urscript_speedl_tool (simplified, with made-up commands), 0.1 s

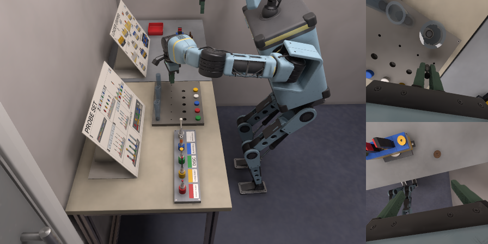R 109 717 1680, 0 100 0, -2 0 100, 110. L -58 885 1195, -1 100 0, -30 0 95, 11. Base. Camera 935, 0 70 71, 100 0 0

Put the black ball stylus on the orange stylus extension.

right: speedl(in_tool([0.000, 0.000, 0.000, 0.00, 0.00, 0.00]), a=5)
right: rq_move(0)
left: speedl(in_tool([0.063, -0.134, -0.048, -0.04, -0.01, -1.90]), a=5)
left: rq_move(255)
set_base([0.000, 0.000, 0.00])
